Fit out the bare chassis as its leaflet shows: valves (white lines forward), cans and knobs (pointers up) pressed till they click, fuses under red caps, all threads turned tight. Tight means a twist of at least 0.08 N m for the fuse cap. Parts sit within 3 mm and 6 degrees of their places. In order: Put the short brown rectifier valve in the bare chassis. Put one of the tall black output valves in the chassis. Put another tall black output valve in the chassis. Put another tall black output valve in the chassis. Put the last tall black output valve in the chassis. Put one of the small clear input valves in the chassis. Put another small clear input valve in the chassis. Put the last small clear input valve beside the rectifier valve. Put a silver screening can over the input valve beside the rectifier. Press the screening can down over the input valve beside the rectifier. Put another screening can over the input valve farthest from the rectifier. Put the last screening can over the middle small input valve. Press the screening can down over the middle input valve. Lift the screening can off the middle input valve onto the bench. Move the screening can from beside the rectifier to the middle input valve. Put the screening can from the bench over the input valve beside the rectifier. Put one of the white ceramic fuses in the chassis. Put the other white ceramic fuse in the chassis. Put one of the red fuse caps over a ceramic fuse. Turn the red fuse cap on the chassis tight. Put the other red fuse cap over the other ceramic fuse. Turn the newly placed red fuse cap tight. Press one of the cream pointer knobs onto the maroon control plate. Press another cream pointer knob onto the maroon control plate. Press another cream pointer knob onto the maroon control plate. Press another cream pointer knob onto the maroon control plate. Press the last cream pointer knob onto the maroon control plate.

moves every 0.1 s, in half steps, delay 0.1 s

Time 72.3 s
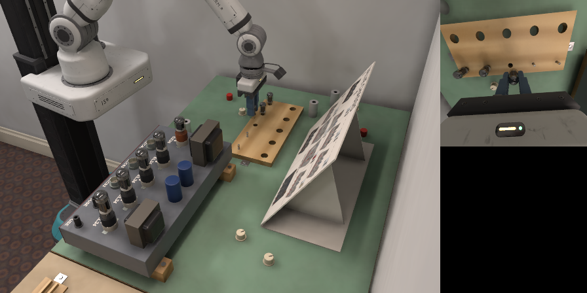C539 R512676516500600500457500410019e448549534

R433422452
R429428448
R429434445
R425438443
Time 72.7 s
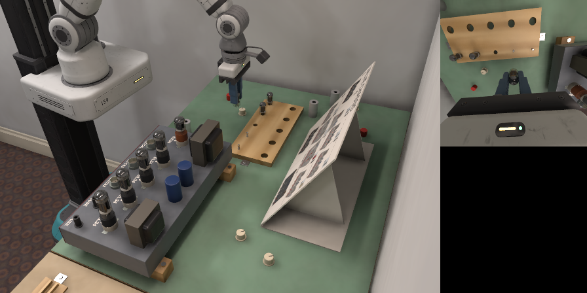C539 R498660506501600500457501410019e433538532

R422444440
R421448439
R421452436
R422456433
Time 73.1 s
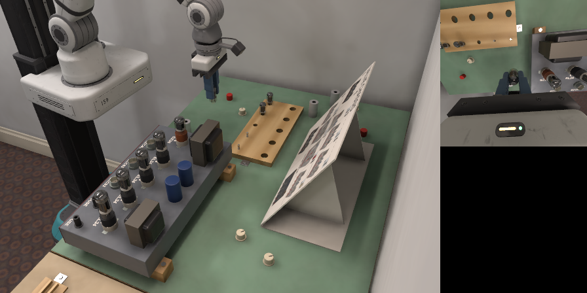C539 R482648494501600501457501410019e418531531

R420462431
R419466430
R419472427
R418478426
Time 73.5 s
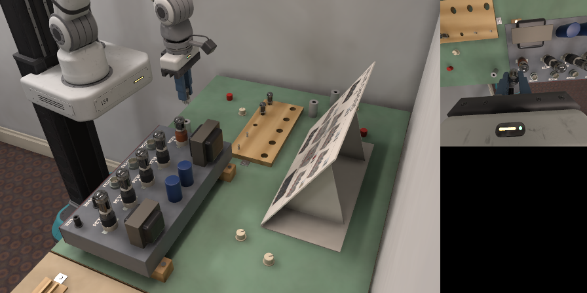C539 R465640479501600501457501410019e408528530

R418484423
R418492423
R420502421
R423512419
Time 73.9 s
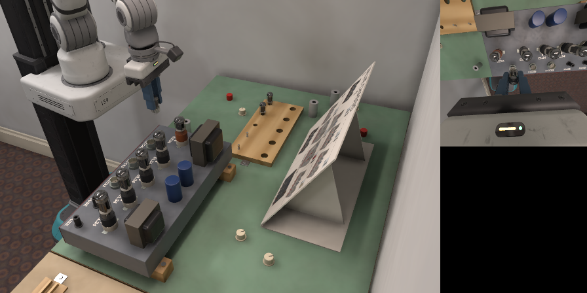C539 R448638464501600501457501410019e402528525

R425524419
R430536421
R438554427
R448568434
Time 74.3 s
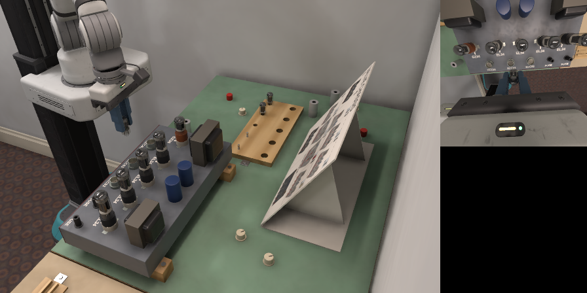C539 R433643447501600501457501410019e400532513

R465574453
R481568472
R494550490
R497530497
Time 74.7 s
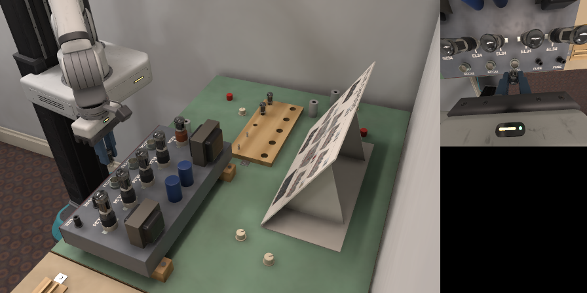C539 R426658438500600501457501410019e402539502

R500512500
hold
R501500502
hold
